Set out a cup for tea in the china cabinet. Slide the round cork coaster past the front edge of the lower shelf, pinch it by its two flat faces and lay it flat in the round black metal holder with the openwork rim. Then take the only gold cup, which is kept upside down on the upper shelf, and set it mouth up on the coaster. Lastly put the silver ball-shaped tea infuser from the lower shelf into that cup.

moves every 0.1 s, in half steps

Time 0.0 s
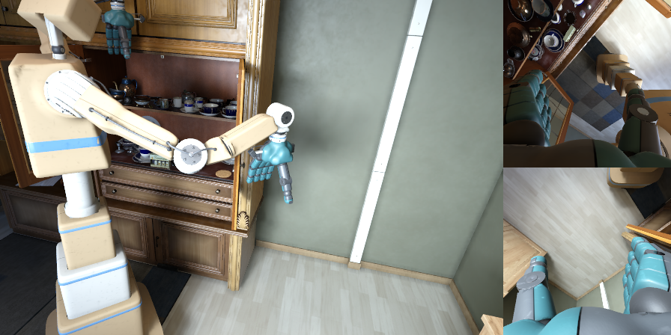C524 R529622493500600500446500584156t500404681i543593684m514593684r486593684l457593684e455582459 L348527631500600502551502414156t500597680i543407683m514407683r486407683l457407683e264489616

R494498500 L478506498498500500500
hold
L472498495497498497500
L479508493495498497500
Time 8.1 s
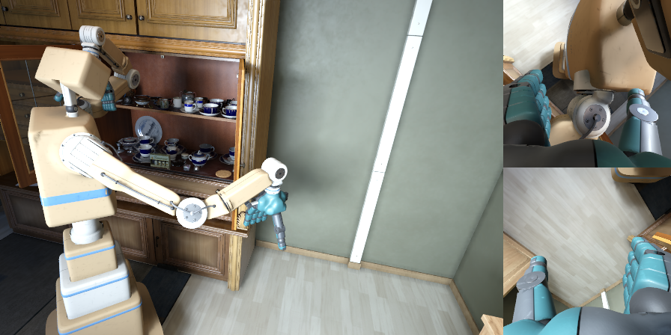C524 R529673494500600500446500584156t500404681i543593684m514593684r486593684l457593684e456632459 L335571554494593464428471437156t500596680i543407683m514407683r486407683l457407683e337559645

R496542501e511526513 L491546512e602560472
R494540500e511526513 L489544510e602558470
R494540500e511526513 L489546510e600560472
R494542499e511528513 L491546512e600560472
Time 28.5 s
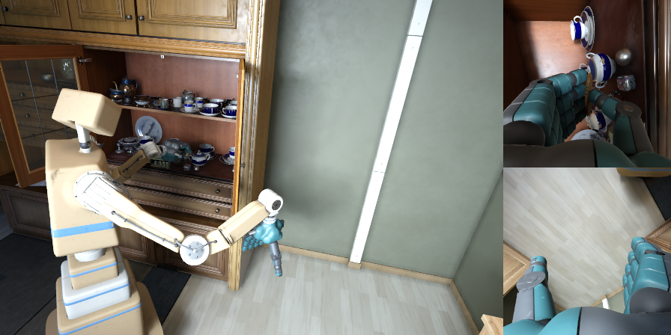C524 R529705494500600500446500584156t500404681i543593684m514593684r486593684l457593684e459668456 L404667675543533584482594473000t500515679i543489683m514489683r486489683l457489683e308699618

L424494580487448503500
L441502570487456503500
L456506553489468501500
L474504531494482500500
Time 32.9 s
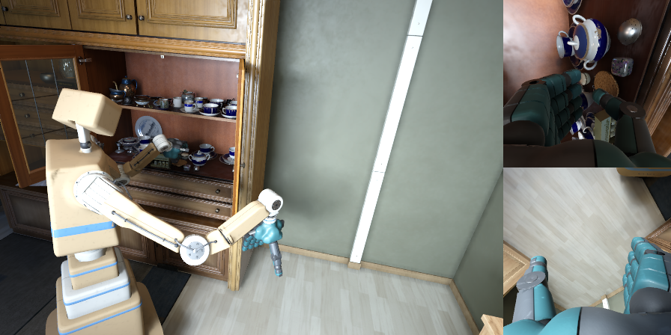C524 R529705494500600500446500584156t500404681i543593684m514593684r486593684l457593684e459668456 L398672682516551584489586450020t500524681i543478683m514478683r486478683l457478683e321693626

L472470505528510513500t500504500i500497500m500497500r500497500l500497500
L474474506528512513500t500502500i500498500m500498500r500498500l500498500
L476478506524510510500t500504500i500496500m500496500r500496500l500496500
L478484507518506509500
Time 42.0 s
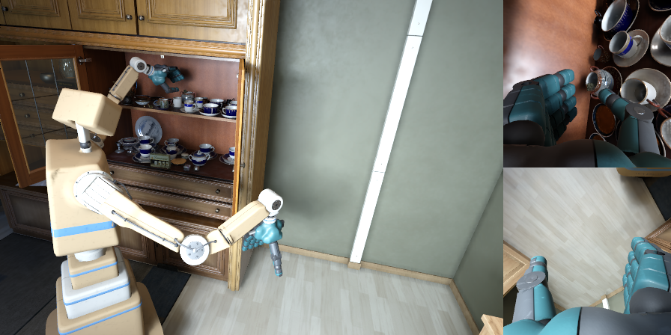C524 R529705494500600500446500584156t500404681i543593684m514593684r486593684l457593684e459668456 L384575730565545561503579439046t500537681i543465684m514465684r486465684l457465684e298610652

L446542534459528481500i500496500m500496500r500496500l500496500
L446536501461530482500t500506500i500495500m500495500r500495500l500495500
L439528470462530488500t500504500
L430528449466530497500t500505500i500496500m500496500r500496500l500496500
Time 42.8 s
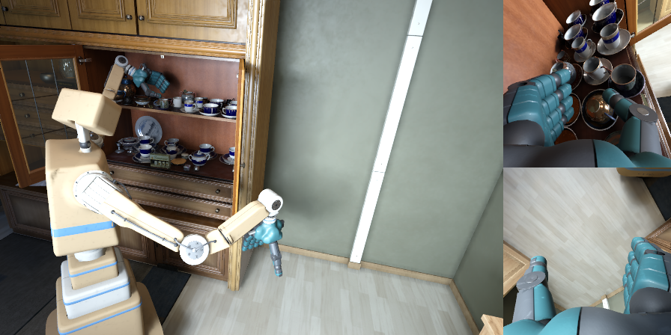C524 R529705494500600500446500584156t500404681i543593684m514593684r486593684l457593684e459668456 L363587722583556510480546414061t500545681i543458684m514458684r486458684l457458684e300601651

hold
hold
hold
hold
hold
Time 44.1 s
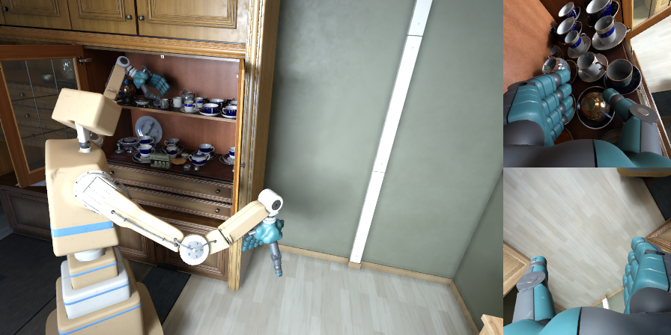C524 R529705494501600500446500584156t500404681i543593684m514593684r486593684l457593684e459668456 L363591722579560509476543413061t500545681i543458684m514458684r486458684l457458684e302601651

L508540508498500516500t500498500i500503500m500503500r500503500l500503500
L501536504499500512500t500497500i500502500m500502500r500502500l500502500
L498530501498500508500i500502500m500502500r500502500l500502500
L494526500499500504500
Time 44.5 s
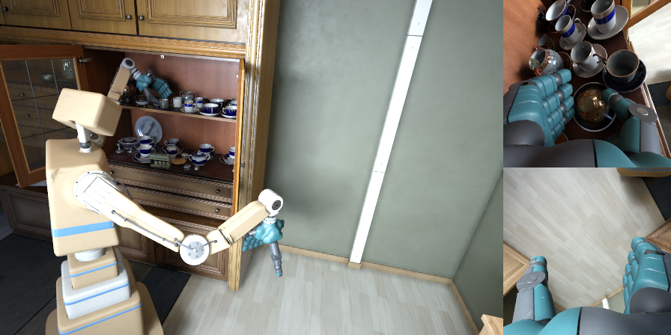C524 R529705494500600500446500584156t500404681i543593684m514593684r486593684l457593684e459668456 L365597723574567508473541413057t500543681i543460684m514460684r486460684l457460684e305602652

L496526501
L497524503500500502500t500501500i500503500m500503500r500503500l500503500
Li500506500m500506500r500506500l500506500
Ll500501500
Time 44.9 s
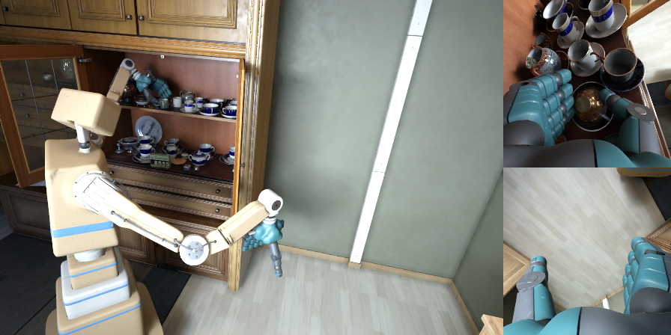C524 R529705493500600500446500584156t500404681i543593684m514593684r486593684l457593684e459668456 L364599722573568508472540413050t500536679i543461684m514461684r486461684l457461684e305603652

hold
Li500506499m500506499r500506499
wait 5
Lt500501501i500502499m500502499r500502499l500502499
Lt500497500i500503499m500503499r500503499l500503499
Lt500494500i500504499m500504499r500504499l500504499
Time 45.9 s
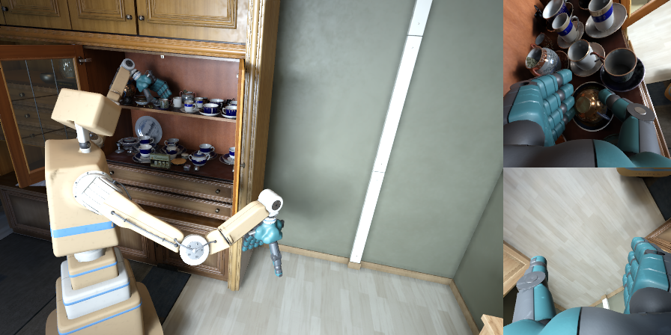C524 R529705494500600500446500584156t500404681i543593684m514593684r486593684l457593684e459668456 L364599722573568508472540413048t500536679i543462684m514462684r486462684l457462684e305603652

Lt500494499i500505499m500505499r500505499l500505499
hold
hold
hold
hold
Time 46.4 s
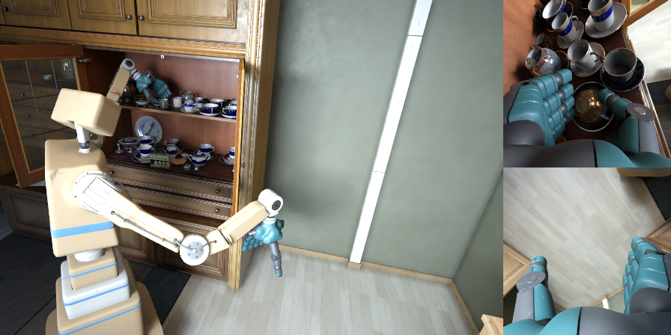C524 R529705493500600500446500584156t500404681i543593684m514593684r486593684l457593684e459668456 L364599722573568508472541413047t500535679i543462684m514462684r486462684l457462684e305604652

L498512508
L499504506498500500500
L499496506499500496500
L497486503500500492500
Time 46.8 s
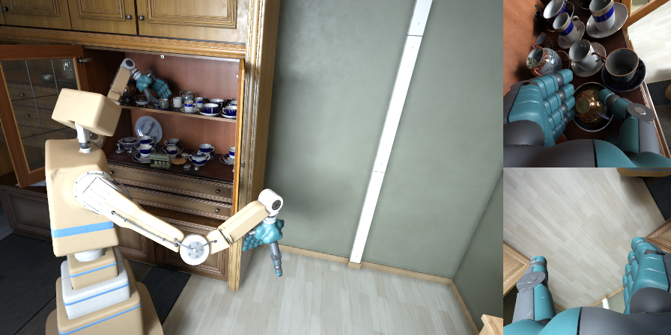C524 R529705494500600500446500584156t500404681i543593684m514593684r486593684l457593684e459668456 L365598723573568508472540413046t500535679i543463683m514463683r486463683l457463683e306603652

L494476500501500488500
L493474496501500488500
L496486499500500492500
L498500501
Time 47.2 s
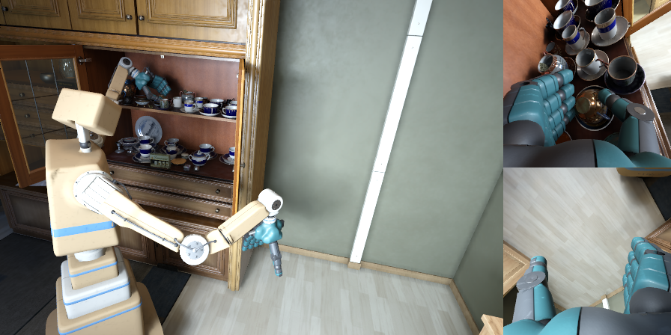C524 R529705494501600500446500584156t500404681i543593684m514593684r486593684l457593684e459668456 L364593723578562508475543413046t500536679i543464683m514464683r486464683l457464683e304601651

hold
hold
R498516508501506494500 L502486499504502491500
R499536514503512488500t500502500i500498500m500498500r500498500l500498500 L511468497511506482500
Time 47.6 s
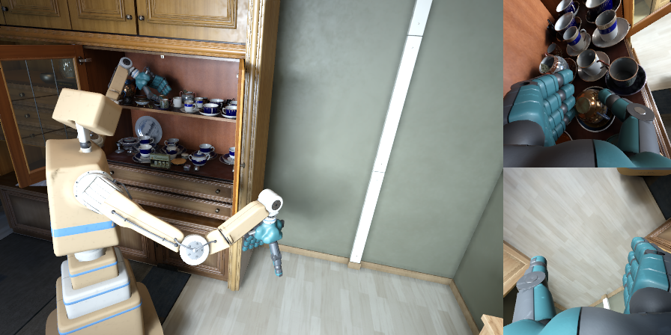C524 R530706494502600500447501585156t500404681i543593684m514593684r486593684l457593684e458668456 L365592723580560509476544414046t500536679i543464683m514464683r486464683l457464683e304602651

R487550519503516488500t500503501i500499500m500499500r500499500l500499500 L522454493516508477500
R478552523502520490500t500501500i500498500m500498500r500498500l500498500 L538444487521512474500
R466552522500522494500t500502500i500499500m500499500r500499500l500499500 L559446480520514476500
R458546518499522498500t500507503i500497501m500497501r500497501l500497501 L577454474518516478500
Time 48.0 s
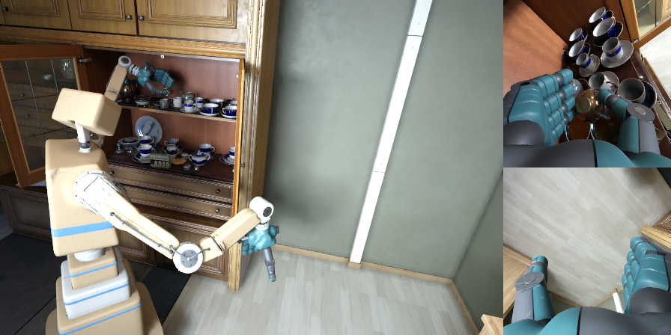C524 R526717499509600500460503592156t500406681i543591684m514591684r486591684l457591684e452678456 L374579720589545509478560423046t500536679i543464683m514464683r486464683l457464683e302603652

R455540515499520498500t500501500i500499500m500499500r500499500l500499500 L591468467517514482500
R456532512499518498500t500503499i500496500m500496500r500496500l500496500 L594478462516512485500
R455528507500516500500t500501498 L595486460513510489500
R455524505502516500500i500496499m500496499r500496499l500496499 L593488458513508491500
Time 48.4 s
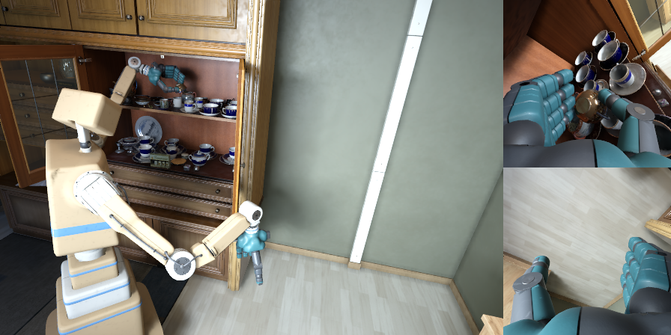C524 R517724501511599498473505596151t500410681i543587684m514587684r486587684l457587684e445686456 L395572712594534505478570432046t500536679i543464683m514464683r486464683l457464683e308607653

R456524501504514501500t500502499i500496500m500496500r500496500l500496500 L594492454512506493500
R455520499504512499500t500503500i500496500m500496500r500496500l500496500 L593496451511504490500
R453516498506512500500t500504500i500496500m500496500r500496500l500496500 L589498448509504488500
R449514499506510501500t500504500i500496500m500496500r500496500l500496500 L586502445509504488500
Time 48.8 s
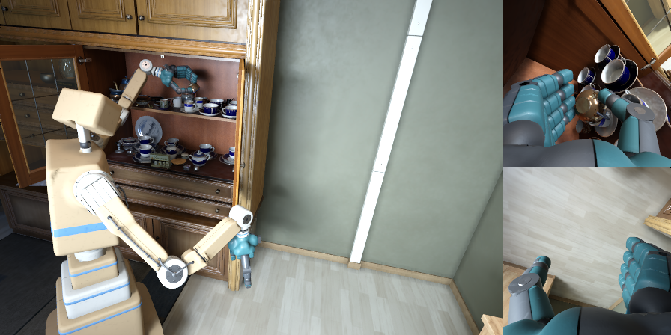C524 R509728501511599500482502598145t500412681i543583684m514583684r486583684l457583684e439692451 L414570703595530504479576439046t500536679i543464683m514464683r486464683l457464683e316613655

R445510496508508502500i500496500m500496500r500496500l500496500 L583504441509506488500
R444508494507506504500t500503500i500496500m500496500r500496500l500496500 L582508438508506485500
R440502493509504504500t500503500i500496500m500496500r500496500l500496500 L579510433506508483500
R435498494509504504500t500503500i500496500m500496500r500496500l500496500 L575516430504510483500
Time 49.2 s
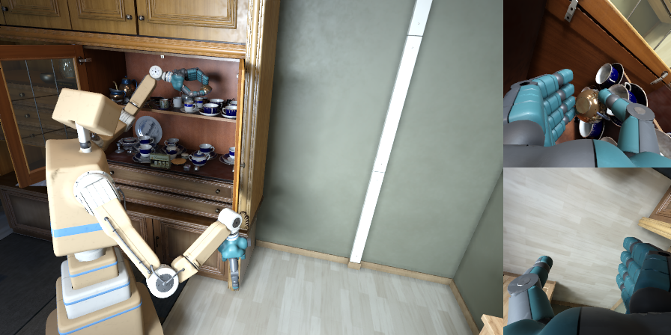C524 R496730500510599506489495599134t500417681i543577684m514577684r486577684l457577684e432696444 L436570687598519501484582445046t500536679i543464683m514464683r486464683l457464683e323621655

R431496495509504504500t500503499 L570522427503512480500
R429492496509502504500t500503499i500496499m500496499r500496499l500496499 L563526423503514480500
R429486503514502503500t500503500 L555532419502516478500
R431482511516500504500t500504500i500496500m500496500r500496500l500496500 L550540416500518475500
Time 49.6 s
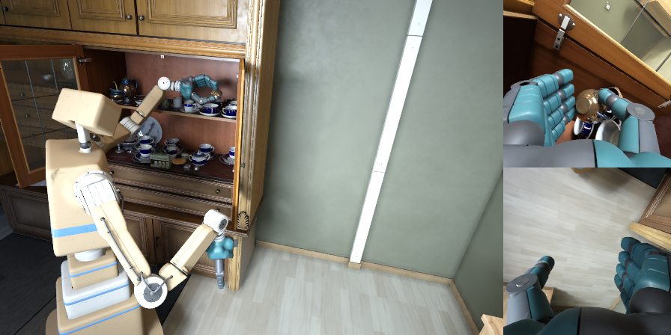C524 R482728499508599514491487599126t500420681i543573683m514573683r486573683l457573683e425698434 L451574670599505491491585448046t500536679i543464683m514464683r486464683l457464683e329633654

R440472526520500503500t500504500i500497500m500497500r500497500l500497500 L542548416498520475500
R448462543524500502500t500504500i500496500m500496500r500496500l500496500 L534552416496522474500
R458450560529500501500t500504500 L523558417492522473500
R469442573533500500500t500504500i500496500m500496500r500496500l500496500 L517562418490522475500
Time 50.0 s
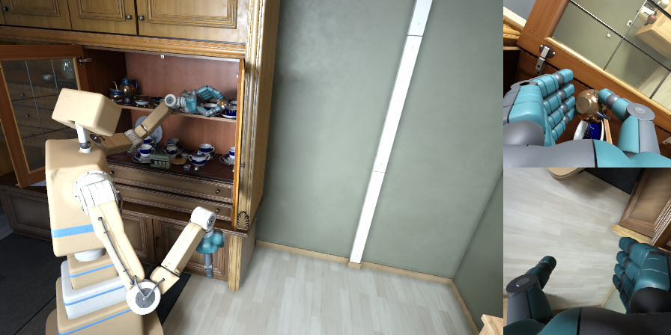C524 R471720507508595530492470595119t500424681i543569683m514569683r486569683l457569683e422697428 L460585650596487477499584446046t500536679i543464683m514464683r486464683l457464683e333650651

R479436583535500501500t500504500 L508560426487520478500
R485432585537498501500t500504500i500496500m500496500r500496500l500496500 L503556431486518480500
R487430585537498501500t500504500 L497552439485516484500
R487430583537498501500t500504500i500496500m500496500r500496500l500496500 L494548443483514485500
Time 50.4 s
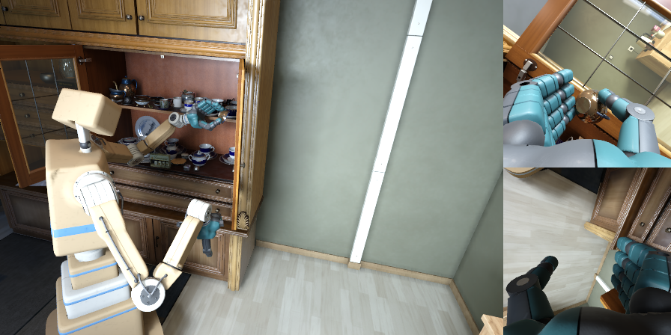C524 R467706525508584553492447584111t500428681i543565683m514565683r486565683l457565683e426695431 L462596635590470468504578438046t500536679i543464683m514464683r486464683l457464683e336668642

R488428581537498501500t500504500 L491546446483514487500
R488426580539498502500t500505500i500496500m500496500r500496500l500496500 L490544448482512489500
R489424578538496503500 L490540450484512490500
R489422576538496503500t500505500i500496500m500496500r500496500l500496500 L487540451484512490500
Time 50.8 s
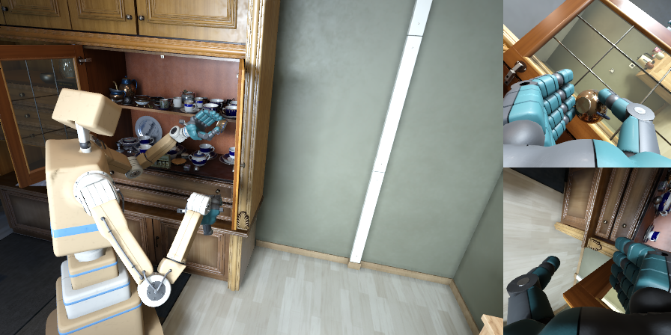C524 R465690542505567574493426567104t500432680i543562683m514562683r486562683l457562683e429695436 L461605623584458465504569428046t500536679i543464683m514464683r486464683l457464683e337683632

R490420574536496503500t500505500 L487538453484514492500
R488420571536496503500t500505500i500496500m500496500r500496500l500496500 L486536457482514491500
R489418567538496503500t500505500 L484534459482512491500
R490416565538496505500t500503500 L481536460482512491500
